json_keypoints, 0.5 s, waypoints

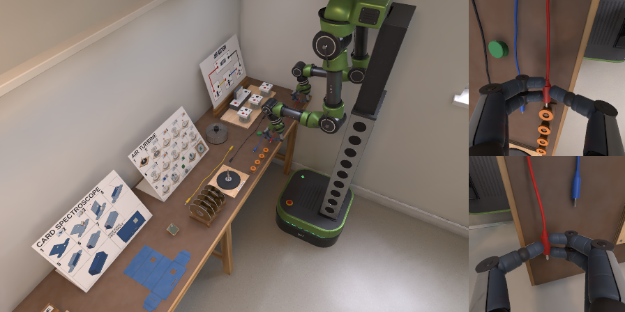R 304 -218 859, 21 0 -98, 98 0 21, 6, tips 0 -13 128, 12 10 130, -12 10 130. L 310 186 856, 21 0 -98, -98 1 -21, 5, tips 0 11 127, 12 -10 130, -12 -11 130. Base. Camera -161 1421 2138, 34 -59 -73, -87 -48 -2
{"right": {"points": [279.4, -217.8, 975.9, 291.9, -218.2, 855.9, 316.9, -218.2, 861.2], "thumb": [0.0, -12.5, 127.7], "index": [11.5, 10.2, 130.3], "middle": [-11.5, 10.3, 129.9]}, "left": {"points": [284.9, 186.3, 973.3, 297.8, 186.4, 853.4, 321.9, 186.1, 858.5], "thumb": [0.0, 11.3, 126.8], "index": [11.5, -10.2, 129.7], "middle": [-11.5, -10.7, 130.1]}, "base": [0.0, 0.0, 0.000]}

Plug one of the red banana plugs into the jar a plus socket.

{"right": {"points": [234.2, -206.2, 1032.6, 301.5, -208.6, 932.8, 316.7, -212.5, 945.2], "thumb": [0.0, -4.8, 122.7], "index": [11.5, 3.5, 126.9], "middle": [-11.5, 3.4, 126.2]}, "left": {"points": [263.4, 207.2, 1014.1, 311.2, 178.5, 907.4, 328.6, 184.2, 915.5], "thumb": [0.0, 4.6, 123.4], "index": [11.5, -4.1, 126.6], "middle": [-11.5, -4.5, 126.6]}, "base": [0.1, 0.0, 0.000]}
